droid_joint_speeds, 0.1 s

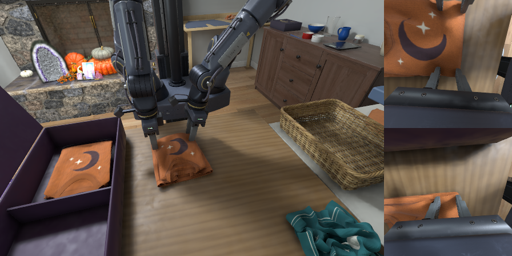R joints -44 39 -42 127 14 25 84, 349 -156 22, 0 1 -100, -100 -3 0, 35. L joints -7 47 28 119 -55 34 -9, 341 -18 23, 0 -21 -98, -100 -3 1, 35. Torso joints 461. Base. Camera 888 -129 485, -77 17 -61, 23 97 -3

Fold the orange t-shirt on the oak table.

[0.00, 0.00, 0.00, 0.00, 0.00, 0.00, 0.00, 0.73, 0.01, 0.02, 0.01, -0.05, 0.02, 0.03, -0.04, 0.74, 0.000, 0.000, 0.000, 0.00]
